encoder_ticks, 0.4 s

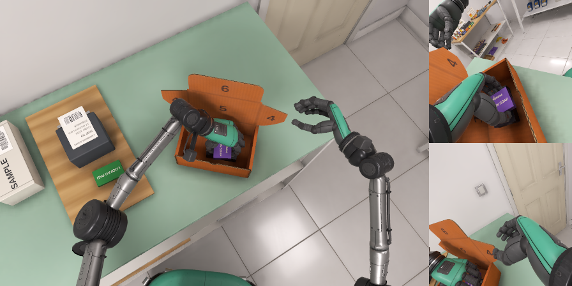R joints 47 42 -14 92 81 -52 39, 642 -199 198, 19 88 -44, 98 -15 13, 27, tips 14 26 124, 21 68 125, 3 68 125, -13 69 122, -27 71 109. L joints 74 11 -49 62 80 -84 -47, 576 -16 48, -5 0 -100, -5 100 1, 50, tips 15 -12 125, 21 -78 125, 4 -78 125, -12 -78 122, -28 -74 109. Torso joints 230. Base. Camera 256 0 962, 35 1 -94, 9 -100 2
2581,2521,1885,3092,2973,1456,2491,27,14,26,124,21,68,125,3,68,125,-13,69,122,-27,71,109,2888,2178,1493,2757,2959,1087,1512,50,15,-12,125,21,-78,125,4,-78,125,-12,-78,122,-28,-74,109,230,0,0,2048

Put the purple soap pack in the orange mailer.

2582,2521,1885,3091,2974,1456,2490,27,14,26,124,21,68,125,3,68,125,-13,69,121,-27,70,109,2887,2179,1492,2759,2958,1086,1513,62,15,-7,125,21,-85,125,4,-87,126,-12,-86,122,-28,-88,109,230,0,0,2048
